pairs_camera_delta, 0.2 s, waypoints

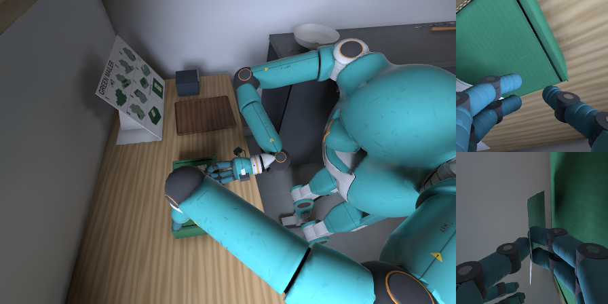R -70 73 674, -98 21 1, 14 61 78, 0, tips 0 -8 145, 12 4 147, -12 5 146. L -109 157 569, -17 42 89, -41 79 -45, 19, tips 0 19 145, 12 -18 146, -12 -17 146. Base. Camera 1508, 0 -60 -80

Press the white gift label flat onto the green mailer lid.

R: position x=+2 y=+7 z=+10 rotation rx=+1.8 ry=+10.9 rz=-8.8 grip=+1 thumb thumb_x=+0 thumb_y=+11 thumb_z=-5 index index_x=+0 index_y=-9 index_z=-4 middle middle_x=+0 middle_y=-8 middle_z=-3 | L: position x=-22 y=-42 z=+34 rotation rx=+0.0 ry=-0.1 rz=+0.1 grip=+1 thumb thumb_x=+0 thumb_y=+0 thumb_z=-1 index index_x=+0 index_y=+0 index_z=+0 middle middle_x=+0 middle_y=-1 middle_z=+0 | base forward=-1 left=+0 turn_left=+0.0
